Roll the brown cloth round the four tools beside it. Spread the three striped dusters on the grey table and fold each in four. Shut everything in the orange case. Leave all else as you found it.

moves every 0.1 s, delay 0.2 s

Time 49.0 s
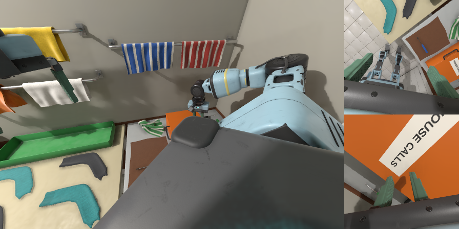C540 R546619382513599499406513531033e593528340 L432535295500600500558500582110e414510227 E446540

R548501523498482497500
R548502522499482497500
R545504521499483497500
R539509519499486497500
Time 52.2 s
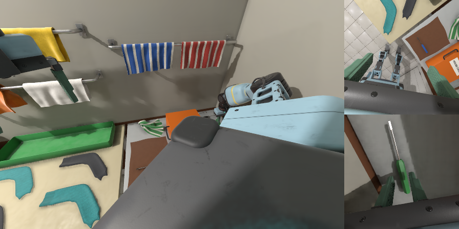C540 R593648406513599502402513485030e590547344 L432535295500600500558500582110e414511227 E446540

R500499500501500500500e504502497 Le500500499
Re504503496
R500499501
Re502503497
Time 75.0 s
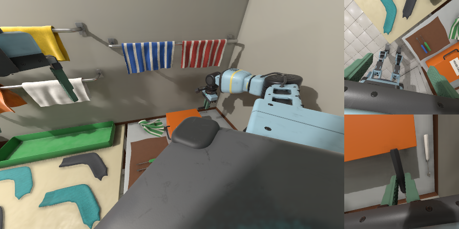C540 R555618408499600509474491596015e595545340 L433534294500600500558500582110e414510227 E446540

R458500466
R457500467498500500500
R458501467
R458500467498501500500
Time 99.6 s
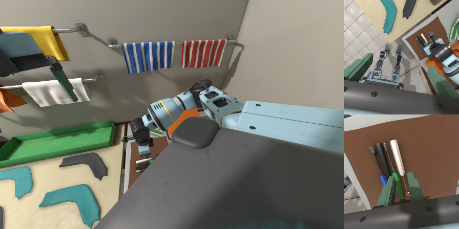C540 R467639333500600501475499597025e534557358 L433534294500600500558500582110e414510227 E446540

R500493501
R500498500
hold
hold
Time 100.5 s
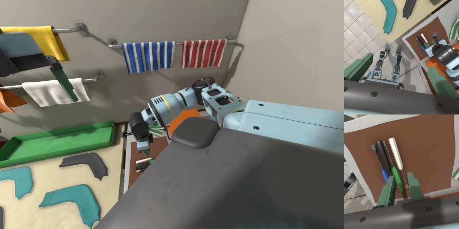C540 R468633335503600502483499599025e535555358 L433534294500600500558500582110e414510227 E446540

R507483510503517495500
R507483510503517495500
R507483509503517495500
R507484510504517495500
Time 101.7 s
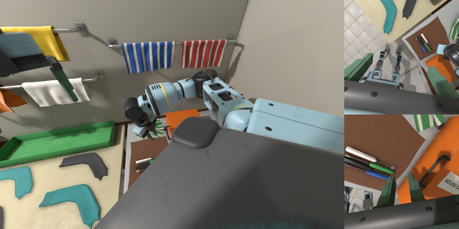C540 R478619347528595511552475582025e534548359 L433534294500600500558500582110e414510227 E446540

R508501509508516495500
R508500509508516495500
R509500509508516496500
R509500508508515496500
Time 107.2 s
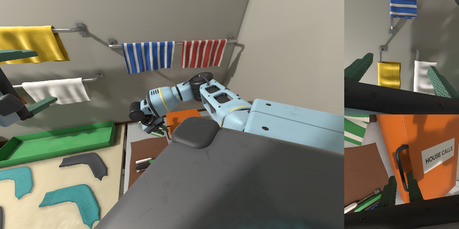C540 R492624359555582513580443520022e532551358 L412534321499518598493598482110e388533194 E446540

L486564462474482478500e497506488
L492558458474483481500e497505489
L497553455475484483500
L501551452475485484500
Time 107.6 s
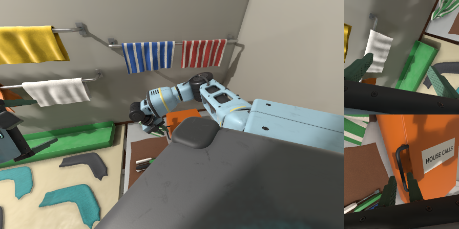C540 R492624359555582513580443520022e532551358 L405562306486556582535580451110e387536189 E446540

L504542452476487487500
L506538452477488488500
L507531454478489490500e499507492
L508526455479490491500
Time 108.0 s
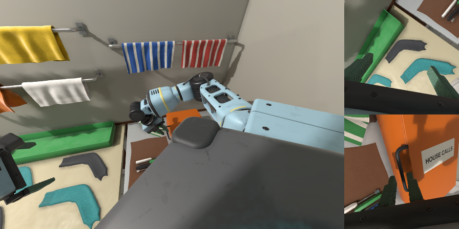C540 R492624359555582513580443520022e532551358 L406582285487584553562548438110e386538184 E446540

L509521458481492493500
L508517461483493494500
L508512466485494495500
L507509470487495496500
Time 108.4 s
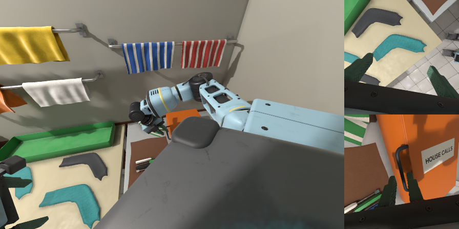C540 R492624359555582513580443520022e532551358 L409594266494597524575521438110e385540181 E446540

L506507475489497497500e499505497
L505505480491498497500
L503504485493498498500
L502501490495498499500
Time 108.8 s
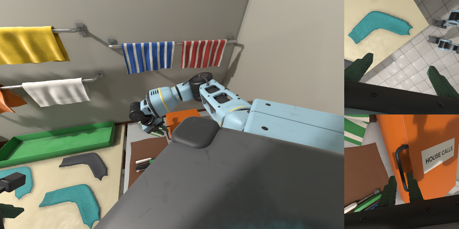C540 R492624359555582513580443520022e532551358 L412597253498600506580505440110e385542178 E446540

L502501495
hold
L500500500
hold
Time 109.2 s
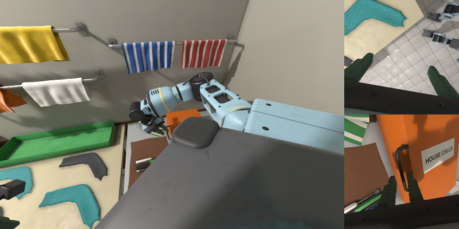C540 R492624359555582513580443520022e532551358 L413598249500600500581500442110e385541178 E446540

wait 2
R499500500 B500500499
R498500500500499500500 B500500498
R497500500 B500501496
R496500499500499500500 B501501495
R495500499500499500500 B501501494
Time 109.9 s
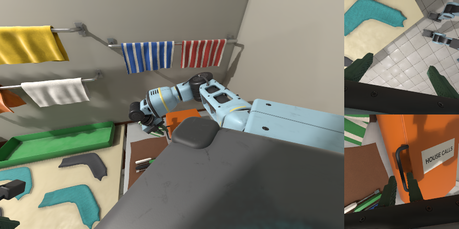C540 R491624359555582514580443521022e532551358 L413598249500600500581500442110e385541178 E446540

R494500500500498500500 L499500500 B501501493
R493500500 B501502491
R492500499500498500500 B501502490
R491500498500497500500 B501502489
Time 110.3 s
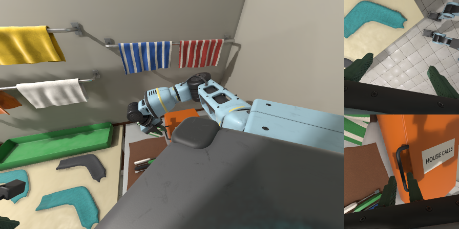C540 R489624359555582515579443523022e529551358 L413598249500600500581500442110e385541178 E446540

R490500498 B502502488
R489500498500498500500 B502502486
R488500498500497500500 B502502485
R488500498500496500500 B502503484
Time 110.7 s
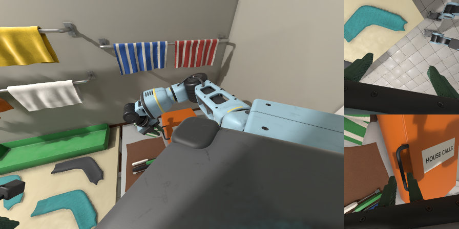C540 R484624358554582517578443525022e525551357 L413598249500600500581500442110e385541178 E446540

R488500497500496500500 B502503483
R487500497500497500500 B502503482
R485500497500496500500 B502503481
R485500497500496500500 B502503480
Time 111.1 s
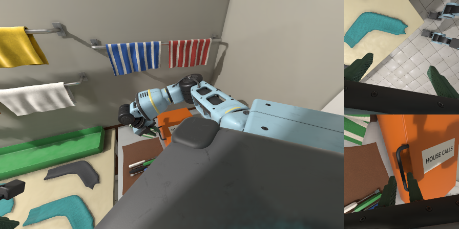C540 R479624357553582520577443529022e520552356 L413598249500600500581500442110e385541178 E446540

R484500496500496500500 B503504479
R484500495500496500500 B503504479
R483500495500495500500e485497494 B503504479
R483500494500495501500 B503504478
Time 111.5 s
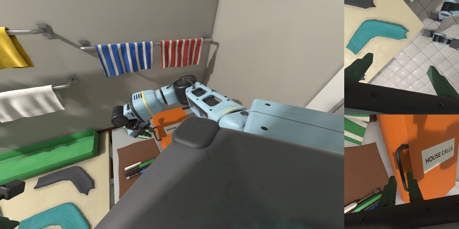C540 R472624355552582523575443534022e514553354 L413598249500600500581500442110e385541178 E446540

R483500495500496501500 B503504477
R483501494500495500500 B502504476
R482500493500495500500 B502504476
R482499493500495500500 B503504476
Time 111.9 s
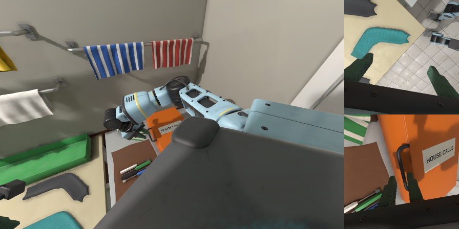C540 R464624353550582527572443540022e507552351 L413598250500600500581500442110e385542178 E446540

R482500493500495500500 B503504475
R482501492500495500500 B503504475
R483500492500495500500 B503504475
R483499491500495500500 B503504475
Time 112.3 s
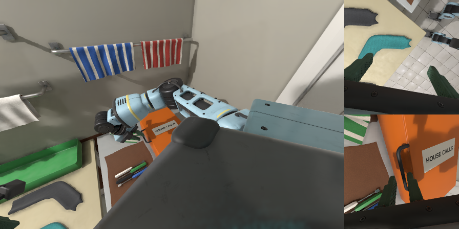C540 R457624350548582531569443545022e501553348 L413598250500600500581500442110e385542178 E446540

R482500491500495500500 B503504475
R482501491500495500500 B503504475
R483500491500495500500 B503504475
R484500490500495500500 B503504476
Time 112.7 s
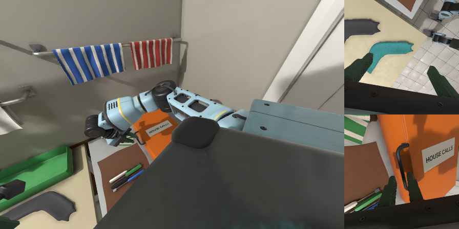C540 R449624346546582534565443550022e494554343 L413598250500600500581500442110e385542178 E446540

R484500490500495500500 B503504476
R485500490500495500500e487498490 B503504476
R485500490500495500500e487497490 B503504477
R485500490500496500500 B503504478
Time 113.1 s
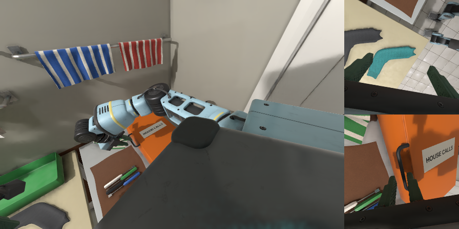C540 R442624342543582538561443555022e488554339 L413598250500600500581500442110e385542178 E446540

R486500490500496500500 B503504478
R487500490500496501500 B503504478
R487500490500496501500 B503504479
R488500491500496500500 B502503480
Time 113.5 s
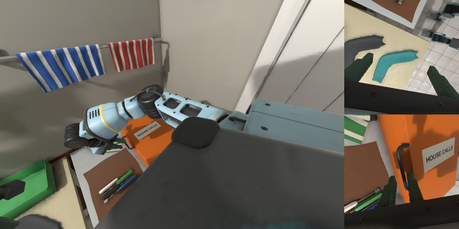C540 R436624338540582540558443558022e484554334 L413598249500600500581500442110e385541178 E446540

R488500491500496500500 B502503481
R489500491500496500500 B502503482
R490500492500496500500 B502503483
R491501491500497500500 B502503484
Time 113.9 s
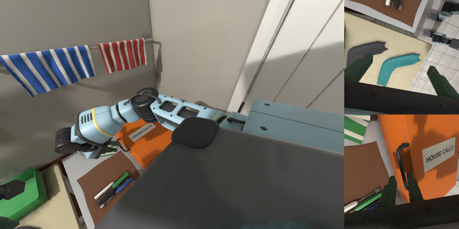C540 R431624334538582543555443562022e480555330 L413598249500600500581500442110e385541178 E446540

R492500492500497500500 B502503485
R492500492500497500500 B502502486
R492500493500497500500 B502502487
R493500494 B501502488
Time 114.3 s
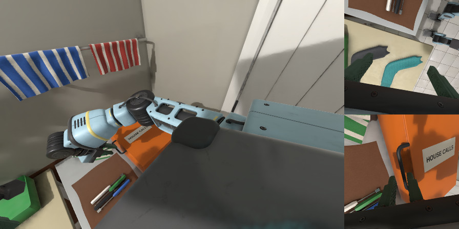C540 R427624330536582544551443564022e477555327 L413598249500600500581500442110e385541178 E446540

R494500495500498500500 B501502489
R495500495500498500500 B501502491
R496500496 B501501492
R496500497500499500500 B501501493
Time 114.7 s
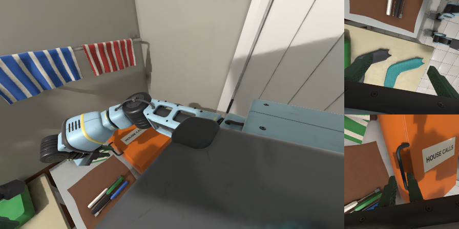C540 R424624328534582545549443566022e475555324 L413598249500600500581500442110e385541178 E446540

R497500498 B501501495
R498500498500499500500 B500501496
R499500498
hold
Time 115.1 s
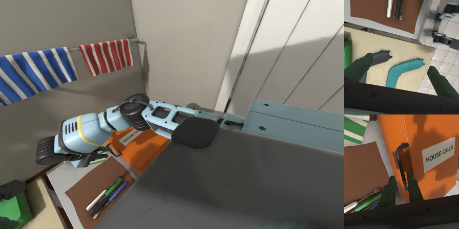C540 R423624327534582546548443566022e474556323 L413598249500600500581500442110e385541178 E446540

R500500499
hold
hold
hold
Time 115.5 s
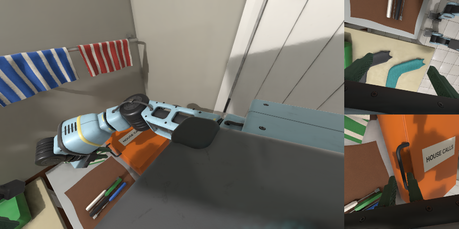C540 R423624326534582546548443567022e474556322 L413598249500600500581500442110e385541178 E446540

E503501
E522508
E552518
E587531
E614540
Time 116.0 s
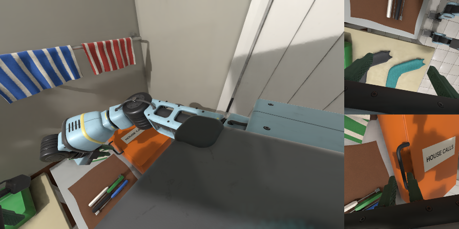C541 R431623333537582543553443563022e482555325 L415597257500600500576500436110e382541188 E450542

E628545
E625544
E607538
E574526
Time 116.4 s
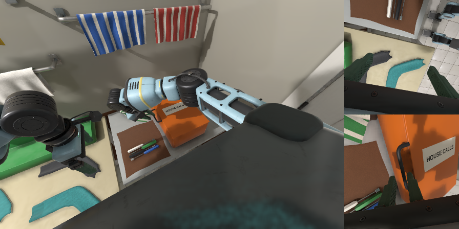C552 R490620356553582519577443529022e531551324 L440594298500600500535500406110e377537254 E479552

hold
hold
hold
hold
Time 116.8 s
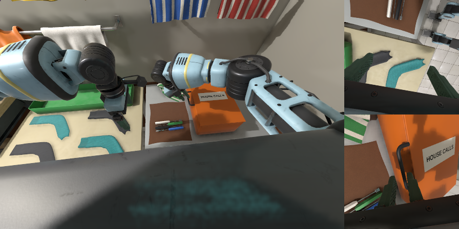C557 R522618357557582505582443508022e553550316 L458592312500600500511500401110e386536286 E494557

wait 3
R501502500
R503505501
R506509502500499500500
R508511502
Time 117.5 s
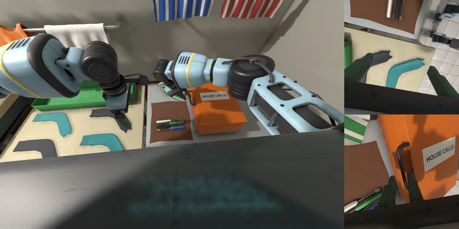C557 R523619356557582505582443508022e554550315 L459592313500600500510500401110e387536286 E494557

R507510501
R504507501
R502503501
hold
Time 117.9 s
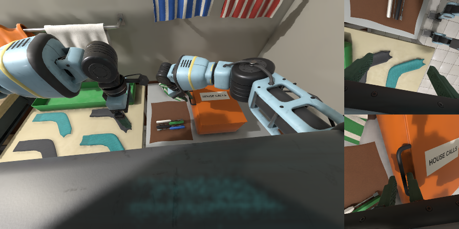C557 R526623357557582506582443509022e555552315 L459592313500600500510500401110e387536286 E494557

hold
hold
R500500500500500501494
hold
R499500500500499500494
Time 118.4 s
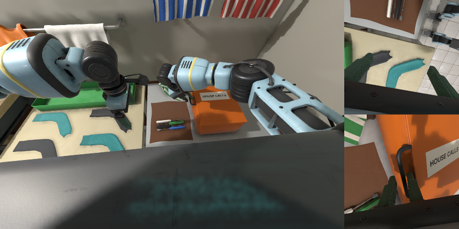C557 R526623357557582506582443509022e556552315 L459592313500600500510500401110e387536286 E494557

hold
R498502499500500500496
hold
R497503499499500501497
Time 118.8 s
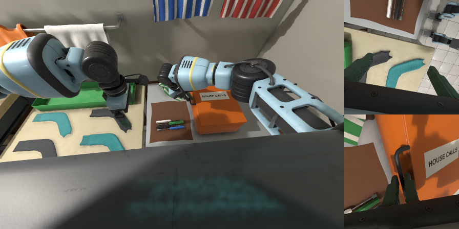C557 R526623358557582506582443508009e556552315 L458592313500600500510500401110e386536286 E494557

hold
R497503499499499501500
hold
hold
R497500499
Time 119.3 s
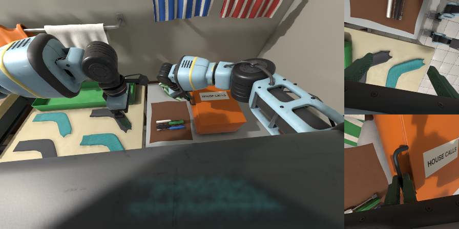C557 R526623358557582506582443507008e556552315 L459592313500600500510500401110e386536286 E494557

R497496499499498502500
R497490499499498503500
R498485499498498503500
R499481499498498503500
R500478500499499503500
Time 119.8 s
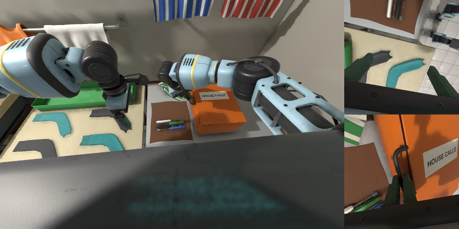C557 R526619357554584506583446509008e558550316 L459592313500600500510500401110e387536286 E494557

R502476501499499503500
R504475501499499503500e513483502
R506474502500499503500e515482501
R507475502500498503500e515483500
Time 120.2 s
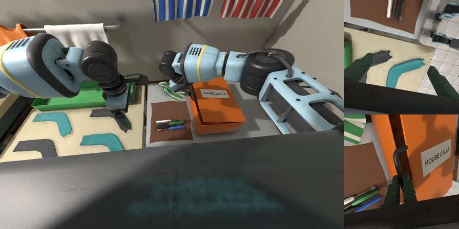C557 R527609357550587505586450510008e563544317 L459592312500600500510500401110e387536286 E494557

R509475502500498503500e515479500
R510476503499499503500e514477499
R512476503499499503500e515480498
R512476503500499503500e517484497
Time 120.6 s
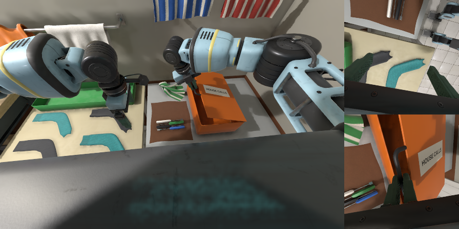C557 R530599357545589504588455510008e570536317 L459592313500600500510500401110e387536286 E494557

R514477503500499503500e517487497
R515479503500499503500e517488497
R516478503500499502500e516482496
R516479503500498502500e515480495
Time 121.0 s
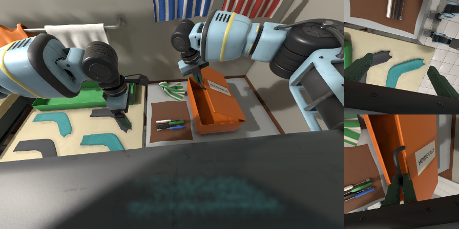C557 R535589359540591504591459510008e577530315 L459592313500600500510500401110e387536286 E494557

R518480503500499503500e517483494
R518480503500499503500
R519482503499499503500
R520483503499499503500
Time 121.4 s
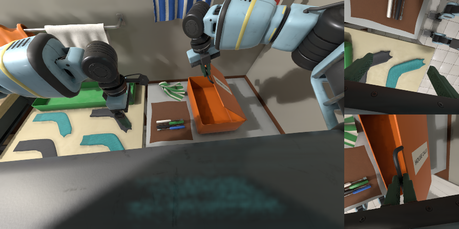C557 R542580359536593504593464510008e584523313 L459592313500600500510500401110e387536286 E494557

R521484504500499503500
R521484504500499503500
R522486503500499502500
R523487503500500502500
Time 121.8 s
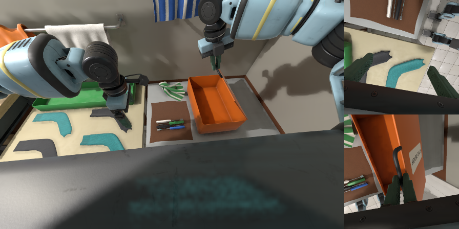C557 R550573361531595503594469511008e592521310 L459592313500600500510500401110e387536286 E494557

R524488503500500503500
R525489504500500503500
R525491504499500503500e516495491
R526492504499500503500
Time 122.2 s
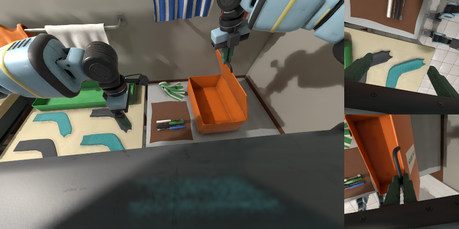C557 R559567362527596503596473511008e599519307 L459592313500600500510500401110e387536286 E494557

R527494504499500502500
R527495504500500502500
R528497504500500503500
R528498503499500503500
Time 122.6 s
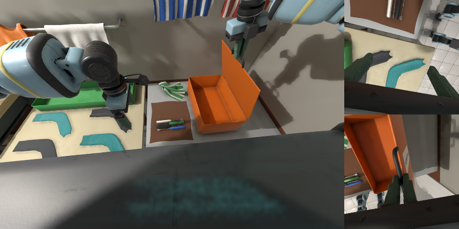C557 R570562363522597502597478512008e606517303 L459592313500600500510500401110e387536286 E494557

R527500503499500503500
R525502503499500502500
R523503503499500502500
R522505502499500502500
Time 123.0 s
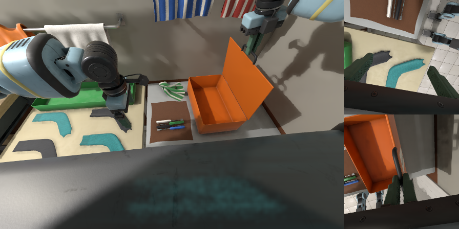C557 R580559364518598502598482512008e611518299 L459592313500600500510500401110e387536286 E494557

R519506502
R517506502499500501500
R516507501499500502500e506501496
R515507501
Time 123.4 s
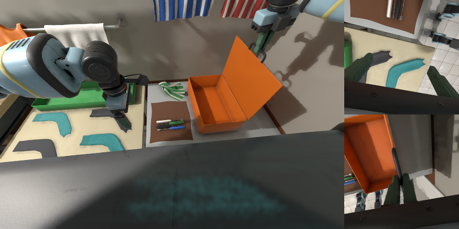C557 R587559365515599502598485512008e614519298 L459592313500600500510500401110e387536286 E494557

R512508501499501501500
R509508500
hold
R502508499499500500500
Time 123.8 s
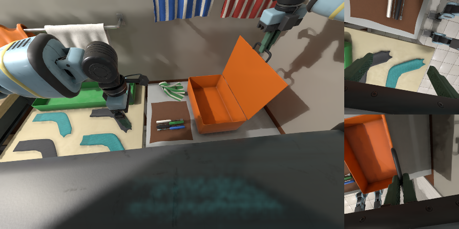C557 R592559366513599502598487512008e615519296 L459592313500600500510500401110e387536286 E494557

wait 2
R503507499
R504507499
R506506499
R506505499
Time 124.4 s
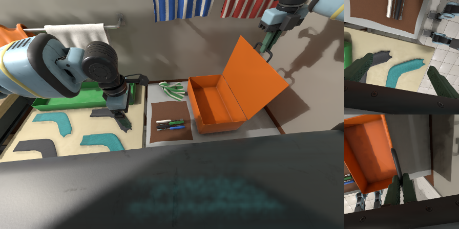C557 R593559366513599502598487512008e616519296 L459592313500600500510500401110e387536286 E494557

R506504499
R505504499
hold
hold
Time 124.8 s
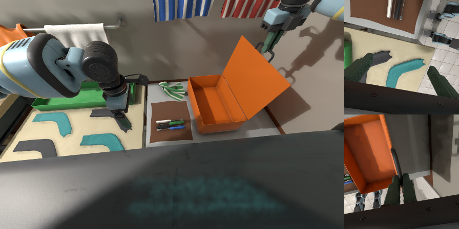C557 R595559366512599502598487512008e616519295 L459592313500600500510500401110e387536286 E494557

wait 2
R503504499
R504504499
R504504499
R504504499
